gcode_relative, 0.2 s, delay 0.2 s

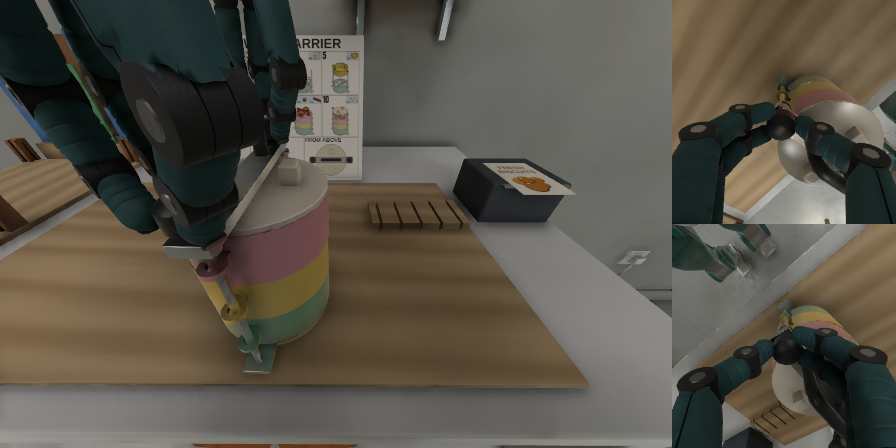R 279 69 183, 0 0 -100, 59 81 0, 16, tips 0 -17 145, 12 14 146, -12 18 146. L 425 61 183, 0 0 -100, -82 -57 0, 16, tips 0 17 145, 12 -15 145, -12 -17 146. Base. Head 0 37. Camera 195 0 234, 80 0 -60, 0 -100 0

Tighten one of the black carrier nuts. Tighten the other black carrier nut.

T1 G91 G1 X0.1 Y0.1 Z0.3 A0.0 B0.0 C-4.2 S1.1
T1 M100 (thumb) 0.0 -5.2 2.1
T1 M100 (index) 0.0 2.2 0.7
T1 M100 (middle) 0.0 4.5 1.4
T2 G91 G1 X-0.3 Y-0.1 Z0.8 A0.0 B0.0 C-4.1 S1.5
T2 M100 (thumb) 0.0 5.5 2.5
T2 M100 (index) 0.0 -3.1 1.1
T2 M100 (middle) 0.0 -4.7 1.9
